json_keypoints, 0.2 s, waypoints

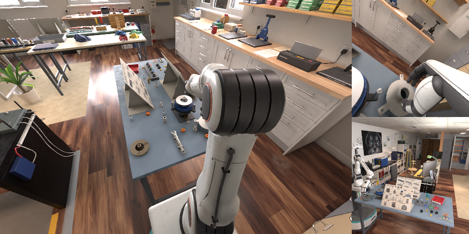R 504 -298 103, 0 -1 -100, 2 -100 1, 55, tips 21 28 177, 33 104 178, 9 105 178, -14 57 94, -30 55 85. Base. Head -22 45. Camera 17 125 689, 66 -27 -71, -37 -93 0
{"arm": {"points": [503.5, -297.3, 222.9, 503.1, -260.9, 102.5, 504.6, -335.9, 103.2], "thumb": [21.1, 28.4, 176.5], "index": [33.4, 104.5, 178.4], "middle": [9.0, 104.8, 177.8], "ring": [-13.9, 57.1, 94.0], "little": [-30.4, 55.3, 84.6]}, "base": [0.0, 0.0, 0.000], "head": [-0.384, 0.782]}

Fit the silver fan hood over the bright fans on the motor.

{"arm": {"points": [500.3, -299.6, 216.4, 500.1, -263.4, 96.0, 500.9, -338.3, 96.8], "thumb": [20.8, 28.5, 176.8], "index": [33.3, 104.7, 178.4], "middle": [9.0, 104.9, 177.7], "ring": [-14.0, 57.1, 94.2], "little": [-30.1, 55.5, 84.9]}, "base": [0.0, 0.1, 0.000]}
